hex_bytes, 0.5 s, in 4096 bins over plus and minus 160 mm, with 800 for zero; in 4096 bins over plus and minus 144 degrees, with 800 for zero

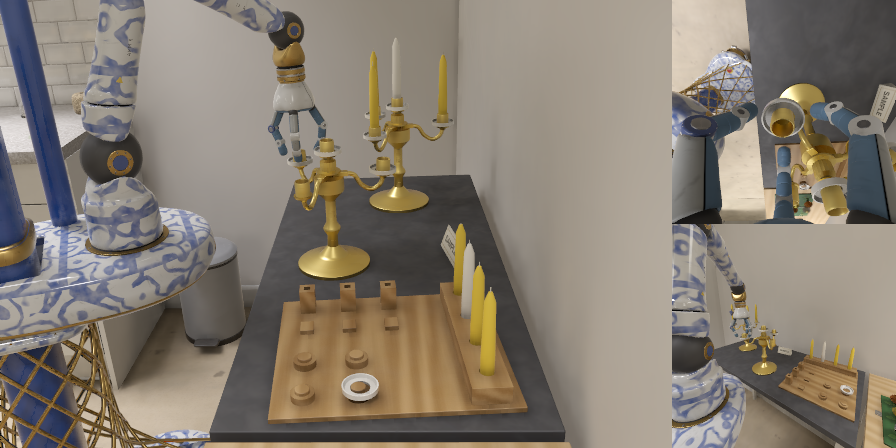R -102 422 1379, 3 100 -5, 86 -5 -51, 68, tips 0 -42 147, 36 21 147, -36 21 147. Base. Camera 653, -2 40 92, 100 6 0

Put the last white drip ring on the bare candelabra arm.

778A6335380080080088980080C7FF7F07FD8008107FD800800800800
